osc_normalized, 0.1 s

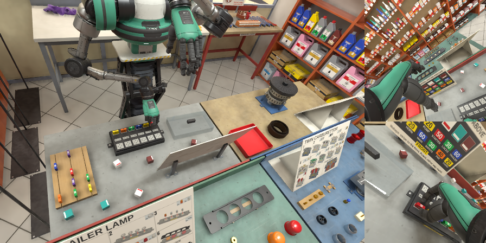R 320 -55 67, 0 -1 -100, 100 1 0, 15, tips 14 30 124, 23 60 125, 5 60 125, -10 42 57, -22 41 52. L 490 -84 555, 0 0 -100, -100 0 0, 96, tips 15 12 123, 21 -106 124, 4 -106 125, -13 -107 122, -28 -104 102. Base. Camera 940 -365 871, -52 43 -74, 45 87 19

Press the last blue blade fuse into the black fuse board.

[0.016, -0.108, 0.040, 0.002, 0.000, -0.060, 0.39, 0.000, 0.006, 0.000, 0.000, 0.000, 0.000, 0.000, 0.000, 0.000, 0.000, 0.002, 0.010, 0.000, 0.000, 0.000, 0.000, 0.000, 0.000, 0.000, 0.000, 0.000, -1.00, 0.000, 0.000, 0.000, 0.000, 0.000, 0.000, 0.000, 0.000, 0.000, 0.000, 0.000, 0.000, 0.000, 0.000, 0.000, 0.000, 0.000, 0.000]
